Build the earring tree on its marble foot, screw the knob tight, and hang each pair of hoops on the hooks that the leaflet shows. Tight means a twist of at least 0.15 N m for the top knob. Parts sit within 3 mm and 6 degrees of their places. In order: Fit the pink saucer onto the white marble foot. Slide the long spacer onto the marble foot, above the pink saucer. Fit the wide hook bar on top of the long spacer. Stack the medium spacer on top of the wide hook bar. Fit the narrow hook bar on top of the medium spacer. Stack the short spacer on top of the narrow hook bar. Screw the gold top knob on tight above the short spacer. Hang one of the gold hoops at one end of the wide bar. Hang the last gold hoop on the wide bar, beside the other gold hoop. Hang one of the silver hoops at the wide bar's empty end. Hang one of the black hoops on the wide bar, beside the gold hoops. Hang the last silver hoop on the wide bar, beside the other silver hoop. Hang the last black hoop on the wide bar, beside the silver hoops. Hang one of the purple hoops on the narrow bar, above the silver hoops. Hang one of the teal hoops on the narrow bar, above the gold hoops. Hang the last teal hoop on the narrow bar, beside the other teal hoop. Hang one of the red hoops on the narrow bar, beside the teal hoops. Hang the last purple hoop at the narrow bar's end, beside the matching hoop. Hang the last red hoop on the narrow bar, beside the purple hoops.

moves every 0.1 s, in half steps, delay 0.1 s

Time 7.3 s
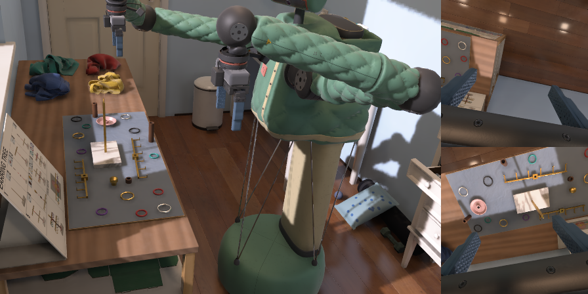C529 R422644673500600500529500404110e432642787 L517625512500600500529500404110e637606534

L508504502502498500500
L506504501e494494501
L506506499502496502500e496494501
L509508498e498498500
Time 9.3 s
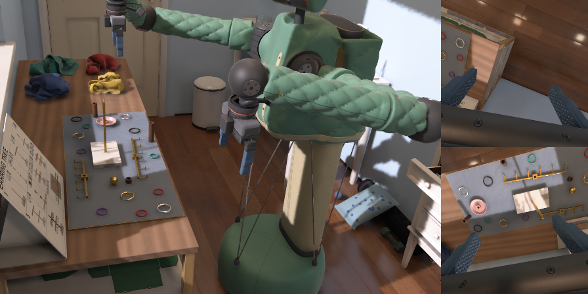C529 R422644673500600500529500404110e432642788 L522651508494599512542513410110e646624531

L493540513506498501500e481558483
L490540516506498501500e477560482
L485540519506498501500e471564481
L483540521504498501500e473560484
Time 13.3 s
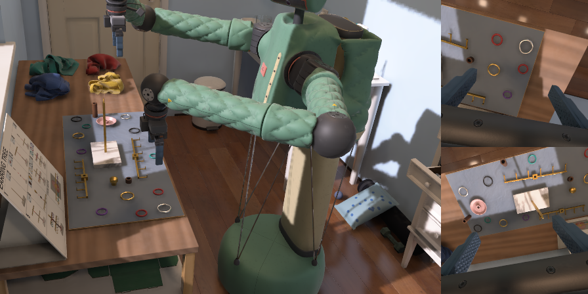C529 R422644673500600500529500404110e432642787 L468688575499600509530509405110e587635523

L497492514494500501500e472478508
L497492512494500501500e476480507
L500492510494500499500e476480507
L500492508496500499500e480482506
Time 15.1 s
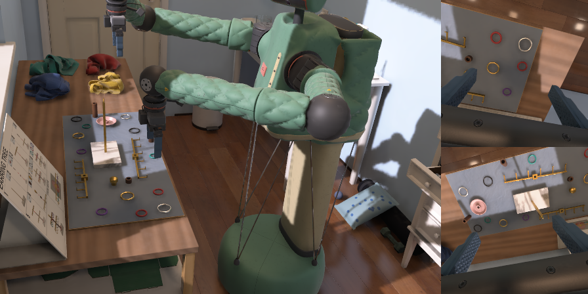C529 R422644673500600500529500404110e432641787 L466686578500600500530500405110e582624526

hold
L503496503
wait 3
R504498501498500500500
R507500497497500497500e499502494
R510502494495500497500e499500494
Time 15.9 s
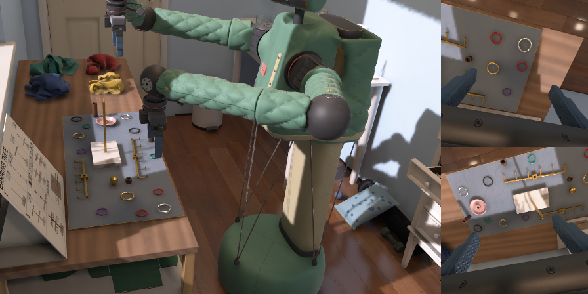C529 R422644673500600500529500404110e432642787 L467686578500600500530500405110e582624526

R515502489493502494500e499500494
R518502486492502492500e498506489
R521504482492502492500e498506489
R523504479488504489500e499500494
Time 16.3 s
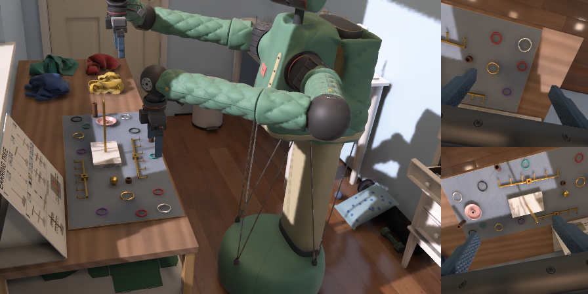C529 R425645670504600496528494404110e432641788 L467686578500600500530500405110e582624526

R526504477487504487500e500500500
R531504474485504484500e499500494
R535504471485506484500e499506496
R538504468484508482500e499506496
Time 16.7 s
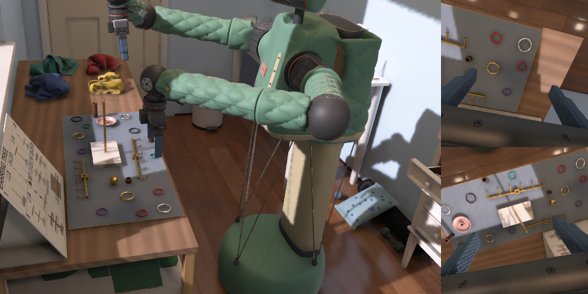C529 R430647665513598487525484405110e432640789 L467686578500600500530500405110e582624526

R541502466483510478500e500500500
R541498464481510475500e500500500
R543494463482512473500e500500500
R546492461480516469500e500500500
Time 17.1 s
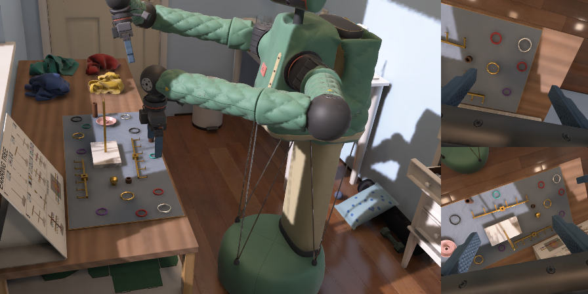C529 R438647657527593474515469406110e433639790 L467686578500600500530500405110e582624526

R546488461481518467500e500502500
R546482459482518463500e500506502
R544478459482520461500e500500500
R540474458483524459500e500500500
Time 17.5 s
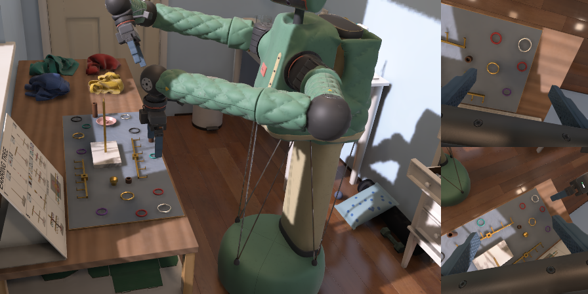C529 R448646648543580458494456410110e433637792 L467686578500600500530500405110e582624526

R535470457483526457500e500506502
R528466457485530451500e500506502
R520464459487532450500e501502506
R511462461487534448500e501504506
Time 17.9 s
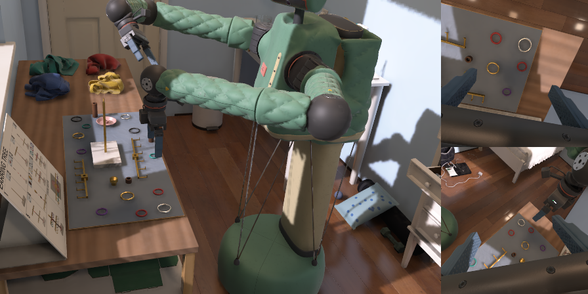C529 R455640638556558441463453420110e433636794 L467686578500600500530500405110e582624526

R501462461490536446500e500502500
R489462460491538442500e500502500
R476466464493540441500e500506502
R461472466495542439500e500506502
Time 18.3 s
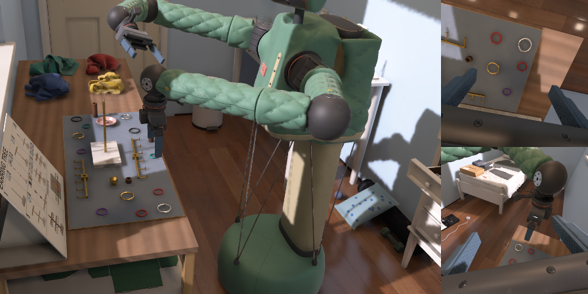C529 R455633629555531423429470437110e434634796 L467686578500600500530500405110e582624526

R449478472495544439500e501502506
R437488477498546438500e501504506
R425498485500548436500e501504506
R418510491502550437500
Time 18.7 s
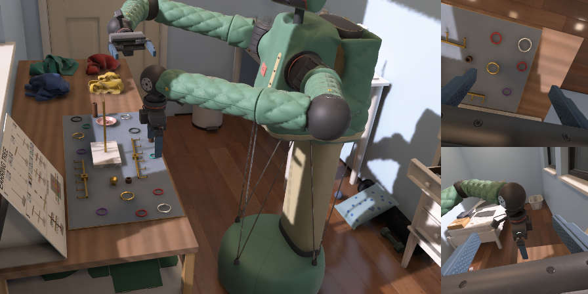C529 R444629622536508407407507464110e435632799 L467686578500600500530500405110e582624526

R412522498505552444500
R417526505506552456500
R425524514510552474500e508456502
R435522524516552491500e511442496
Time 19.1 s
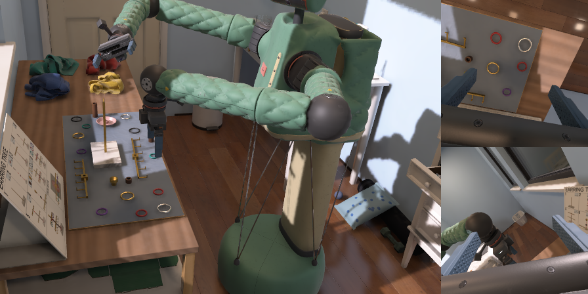C529 R426633620502503400411546500110e436629802 L467686578500600500530500405110e582624526

R441522534522550503500e515428495
R445522545527548508500e520420494
R446520555527550500500e520424492
R454516559519554478500e517438488
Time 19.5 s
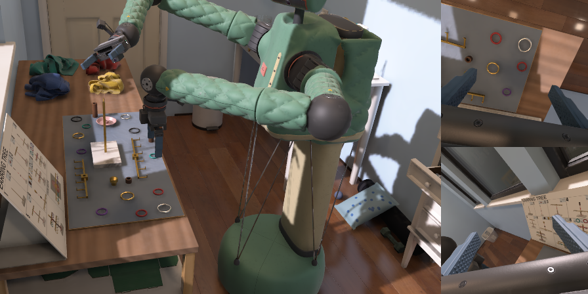C529 R412639626466517407419545537110e440614803 L467686578500600500530500405110e582624526

R469508546501556451500e507464477
R485502527482556436500e497490469
R501498515472552432500e491504467
R508502512472550434500e487514466
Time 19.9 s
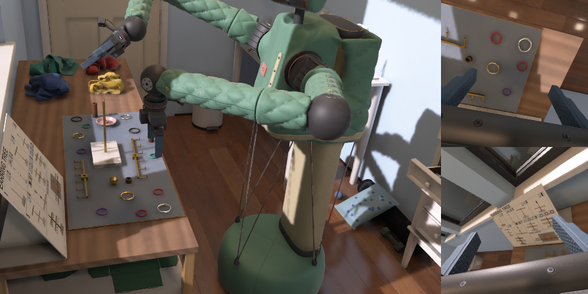C529 R405642636441534426457564564110e442606802 L467686578500600500530500405110e582624526

R513506515473550438500e487518468
R516510518473550440500e488518471
R522514521476550443500
R523518526480550446500
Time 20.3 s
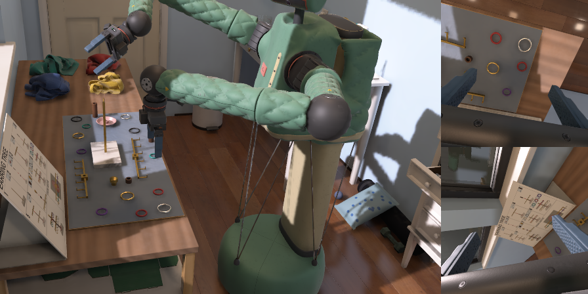C529 R407644638436549441515583553110e441608798 L467686578500600500530500405110e582624526

R521522534485552449500e492512473
R514530546491558451500e495500476
R503536566502562457500e501486480
R489542594510570463500e507472485
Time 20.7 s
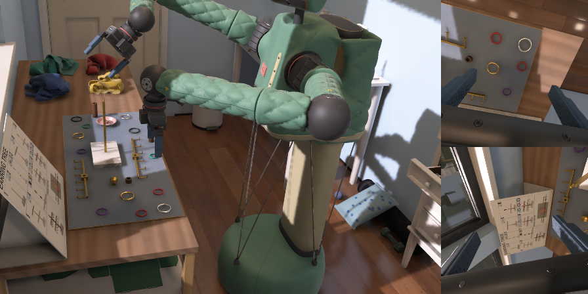C529 R411649645439567459562573528110e440609794 L467686578500600500530500405110e582624526

R482540615518572473500e515458489
R481534629523574479500e518450492
R483518627524570483500e519450490
R490504625525566487500e519452490
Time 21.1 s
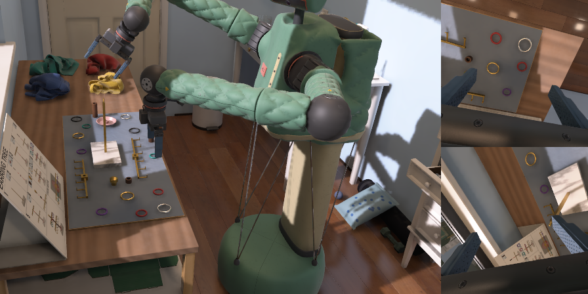C529 R408658667444583498583556495110e443600795 L467686578500600500530500405110e582624526

R497494620525564491500e519456490
R501486611524558493500e518460492
R503478595523548491500e516466491
R505474577518536486500e514470491
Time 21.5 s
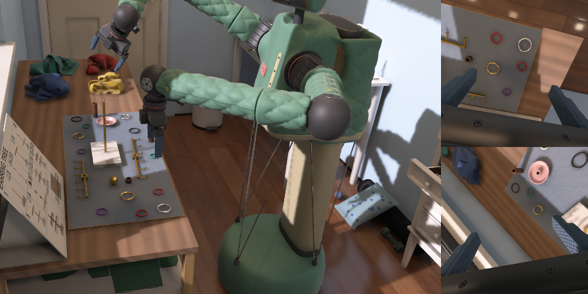C529 R406659692458584536578553466110e448589796 L467686578500600500530500405110e582624526

R505474557511522480500e512478492
R504476536505510479500e508486494
R503478521501502476500e504492493
R504478511497498477500e500494490
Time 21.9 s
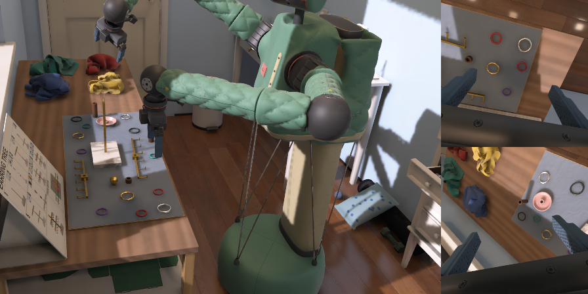C529 R407654704477584549577546456110e452583798 L467686578500600500530500405110e582624526

R503482507494496480500e500496492
R502484502494494482500e498500491
R502484502493494484500e496502491
R502486500494494488500e496504491
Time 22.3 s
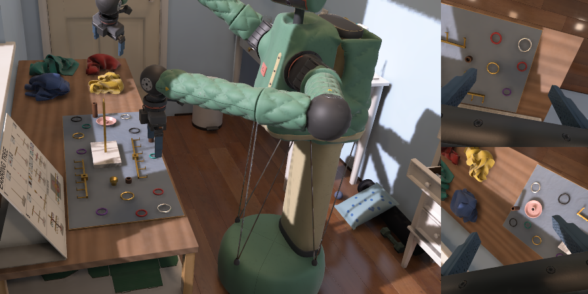C529 R408650705489588546585532457110e454581799 L467686578500600500530500405110e582624526

R502488502494496490500e496504491
R502490500495498493500e494506488
R502492502497498495500e493506486
hold
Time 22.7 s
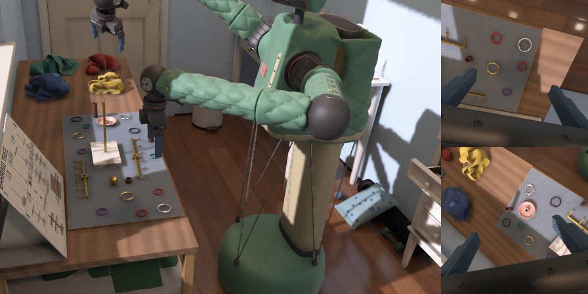C529 R408648705495590543588525459110e455580800 L467686578500600500530500405110e582624526

hold
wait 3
R505496503
hold
hold
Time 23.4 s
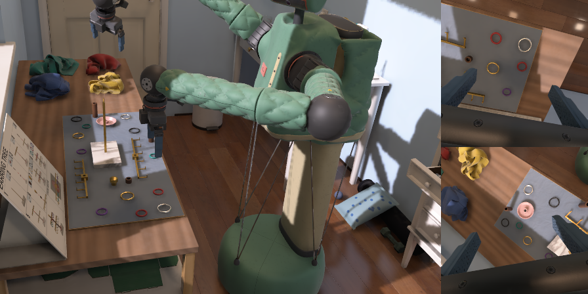C529 R408648705496591542588523459110e455580800 L467686578500600500530500405110e582624526

hold
R501520506503492497490 L500502510500510500460
R500546508508482494500 L496508516500520500460
R499570512510474492500e474536480 L493514521500530500460e472498506
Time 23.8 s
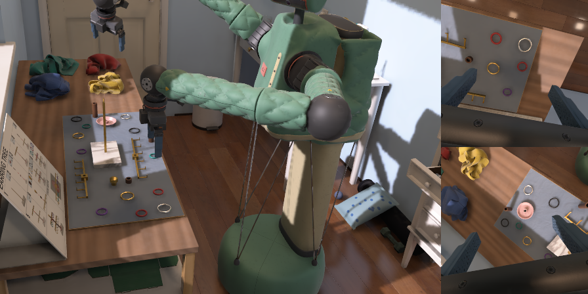C529 R408649705495590542590522462110e454580800 L467686579500600500527500404110e581624526

R499582514512468491500e472538477 L494518525500536500460e470498505
R501590515515466489500e471542473 L496520528500538500460e469502503
R501590515515466489500e470544471 L496520528500540500475e468504505
R501588513514466491500e472542469 L494518525500540502500e468504505
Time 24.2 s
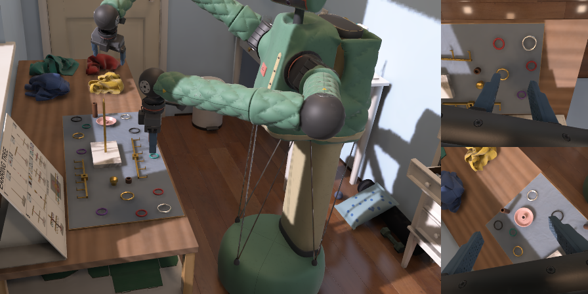C529 R408667707492587549597518485100e450587798 L465691583500600500502500400032e578624526

R499590512516464493500e473542467 L494518525500540502500
R499588512515464495500e473544465 L496520528500538500500
R499590514517466496500e474544463 L496520528500538500500
R497590514517466496500e476542462 L494518527500538500500
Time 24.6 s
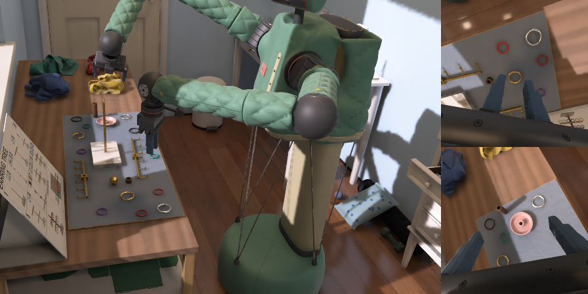C529 R407684709484582555599513509100e445594793 L464695588500600500476500403028e573625527

R497590512517466496500e477544458 L494518527500540500500
R495590511517464498500e477544458 L494520527500540500500
R495588511516464500500e478546454 L494520525500540502500
R497588512518464502500e480544454 L494518527500540502500
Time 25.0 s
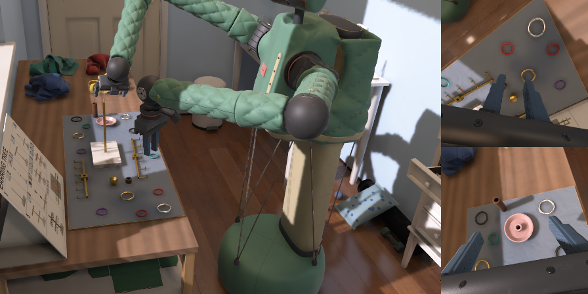C529 R406707712470574560592506538100e441602787 L462700594500600500446501416028e569626528

R498584510516468502500e477564468 L496518528500538500500
R498572508514472501500e474576486 L496518528500538500500
R498554508510478502500e480564487 L494520527500540500500
R499526506505488503500 L494520527500540500500
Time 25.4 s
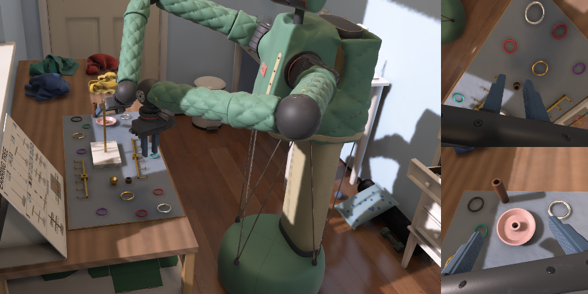C529 R405725713455566560581501559100e437613782 L461705599500600500424500435028e564627529

L496520526500538500500
R502496500 L496520526500538502500
L494518525500538502500
L495516521500532500500e467506511
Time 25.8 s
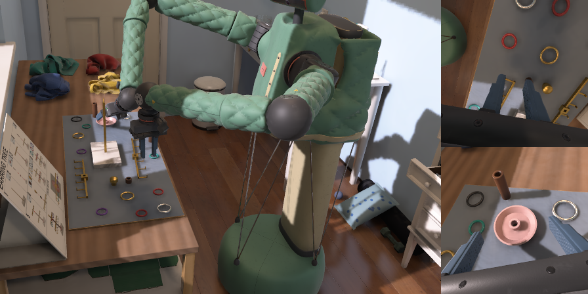C529 R405729714451564559577500563100e436615781 L459710604500600500409500460028e559629530

L496510518500524500500
L498502510500512500500
hold
L502496502
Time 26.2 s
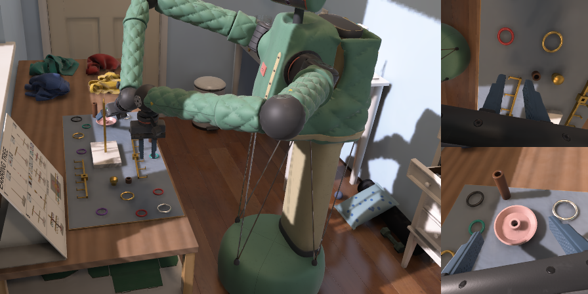C529 R405729714451564559577500563100e436615781 L458713607500600500403500477028e555629532

hold
R499500504
R493512511
R485524519
R480534526e490550518
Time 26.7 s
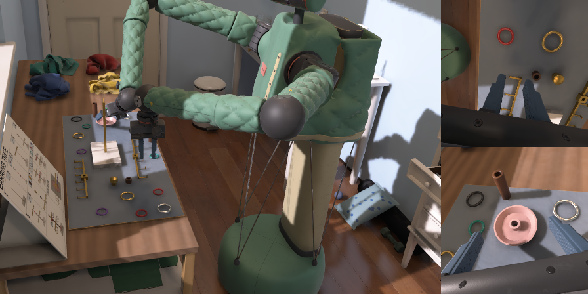C529 R404730714451564559577500563100e436616782 L458713607500600501403500477028e555629532

R477538528e487568528
R482532525e491556522
R490520516
R496508509
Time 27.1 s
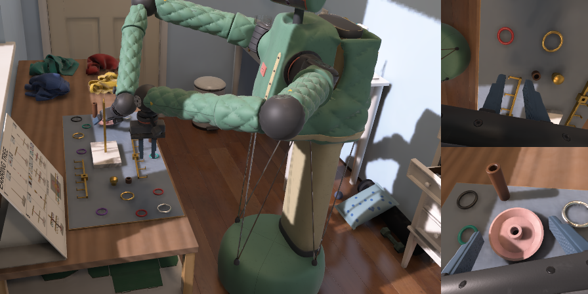C529 R399737719452564559577500563100e434625788 L458713608500600500403500477028e555629532

hold
hold
R502498502500500500460
R502498502500500500460
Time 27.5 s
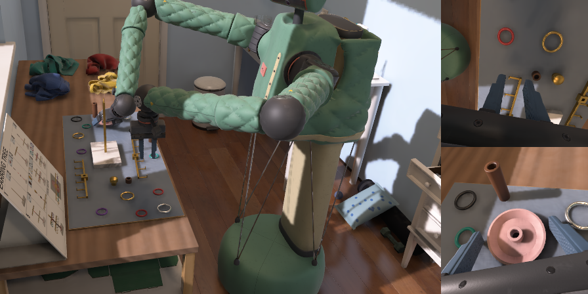C529 R399739720451564559577500563100e434626788 L458713607500600501403500477028e555629532

R502498502500500500460
R502498502498500500460
R502498502498500500490
R502498502500500500490
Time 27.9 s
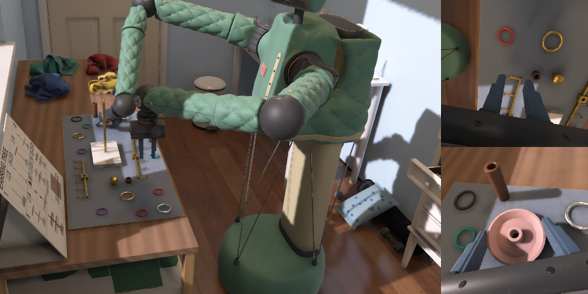C529 R399739720451564559577500563081e434626788 L458713607500600501403500477028e555629532

R502494502500500500490
R502474500500498500500
R502450498500494500500
R506434485500484500500
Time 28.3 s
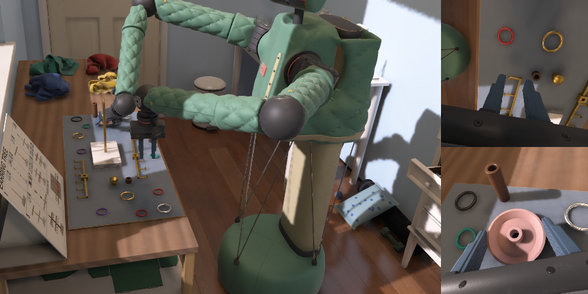C529 R399737720451564559577500564081e435625789 L458713607500600501403500477028e555629532

R509428471500470500500e511452498
R513430460500464500500
R515432452500462500500e507476506
R516436450500464500500e503500515
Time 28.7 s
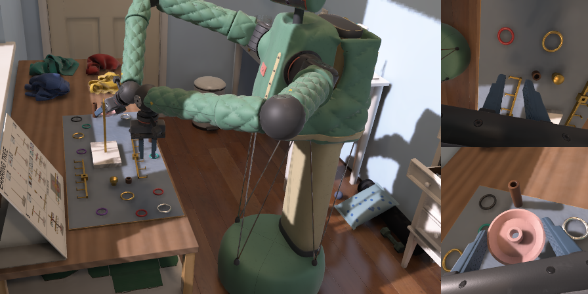C529 R400723714441564549564500577081e437614791 L458713607500600501403500477028e555629532

R515436452500464500500e505490513
R515436452500464502500e509474504
R518434449498462502500e512464501
R520434447500462500500
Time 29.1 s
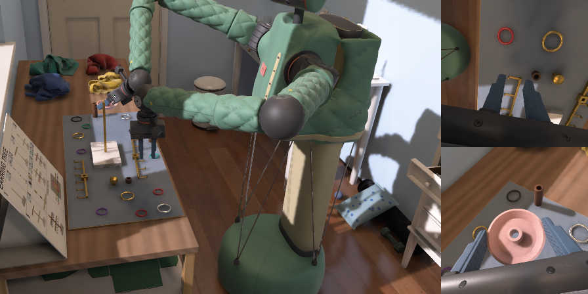C529 R403710703430564532541500591081e439610795 L458713608500600500403500477028e555629532

R520434449500464500500
R520438449500464500500
R519438451498464500500
R520436449498462500500
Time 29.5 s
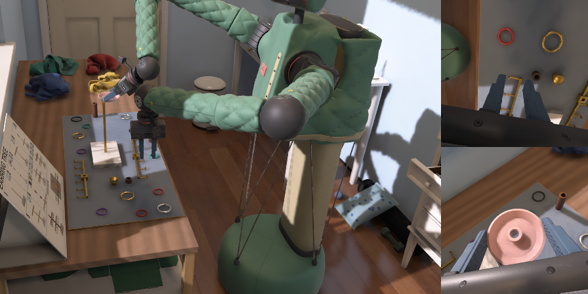C529 R407697692424564512515499599081e443601797 L458713607500600501403500477028e555629532

R520436449500462500500e514472509
R522434450500462500500e515472507
R523438452500464500500e512478509
R517450461498472500500e508486508
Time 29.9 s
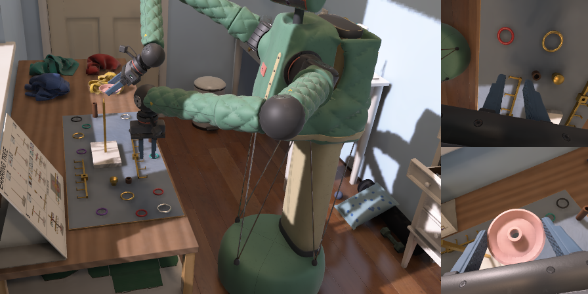C529 R411683680424564490487499599081e447593800 L458713607500600501403500477028e555629532

R513462472498478500500
R507478485
hold
R502496502
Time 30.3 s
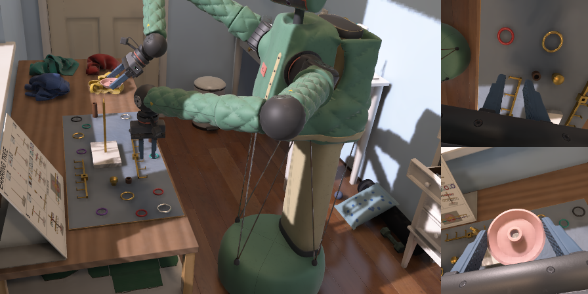C529 R414676673427564478471500596081e449590802 L458713607500600501403500477028e555629532

hold
hold
hold
R499498477
R495498452
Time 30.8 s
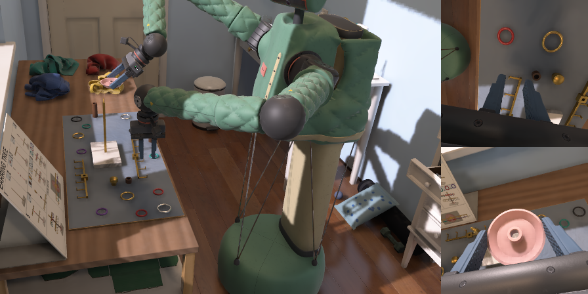C529 R414675673427564478471500596081e449590802 L458713607500600501403500477028e555629532

R492500435
R491498432
R492498437500498502500
R496498446e488508436
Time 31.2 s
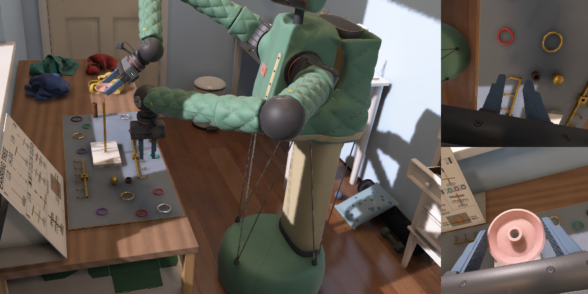C529 R412676659427565478471500596081e447590789 L458713607500600501403500477028e555629532

R499502461
R498508475
R498516489
R500522498
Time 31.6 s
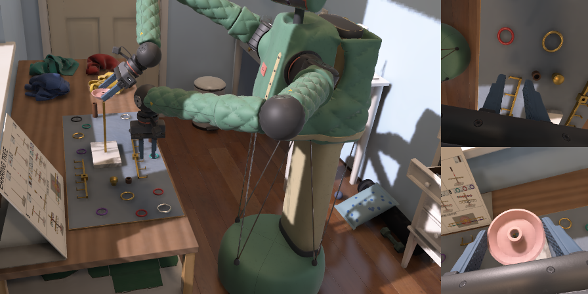C529 R411677651427564478471500596081e445591780 L458713607500600501403500477028e555629532

R502526502
R503532503
R502550502
R502572502
